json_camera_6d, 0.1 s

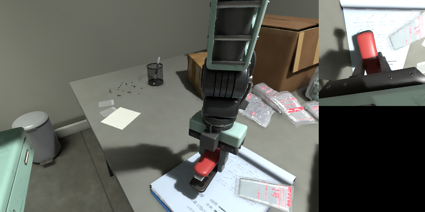R 129 136 481, 5 85 53, 79 29 -54, 35. Camera 443, -5 -85 -52
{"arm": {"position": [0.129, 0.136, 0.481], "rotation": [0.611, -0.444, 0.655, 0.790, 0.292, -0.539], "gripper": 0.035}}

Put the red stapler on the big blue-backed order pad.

{"arm": {"position": [0.129, 0.154, 0.475], "rotation": [0.610, -0.444, 0.656, 0.791, 0.291, -0.538], "gripper": 0.000}}
